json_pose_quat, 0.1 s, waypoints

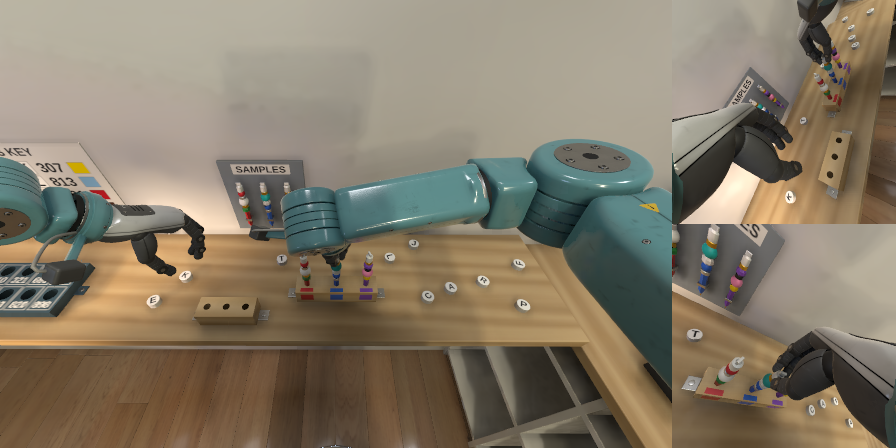R 452 1 140, 0 0 -100, 92 -39 0, 6, tips 15 36 124, 23 58 125, 6 56 125. L 410 264 187, 0 0 -100, -82 58 0, 30, tips 15 -24 125, 24 -69 125, 6 -69 125. Base. Head 0 45. Camera 135 0 547, 71 0 -71, 0 -100 0
{"right": {"position": [0.452, 0.001, 0.140], "rotation": [0.000, -0.834, -0.552, -0.001], "gripper": 0.006, "thumb": [0.015, 0.036, 0.124], "index": [0.023, 0.058, 0.125], "middle": [0.006, 0.056, 0.125]}, "left": {"position": [0.410, 0.264, 0.187], "rotation": [0.000, -0.459, 0.888, 0.001], "gripper": 0.030, "thumb": [0.015, -0.024, 0.125], "index": [0.024, -0.069, 0.125], "middle": [0.006, -0.069, 0.125]}, "base": [0.000, 0.000, 0.000], "head": [0.000, 0.785]}

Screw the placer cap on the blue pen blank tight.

{"right": {"position": [0.451, 0.001, 0.141], "rotation": [-0.002, -0.843, -0.537, 0.001], "gripper": 0.000, "thumb": [0.016, 0.042, 0.122], "index": [0.023, 0.054, 0.124], "middle": [0.006, 0.055, 0.124]}, "left": {"position": [0.410, 0.264, 0.188], "rotation": [0.000, -0.455, 0.891, 0.002], "thumb": [0.016, -0.024, 0.125]}, "head": [-0.004, 0.786]}
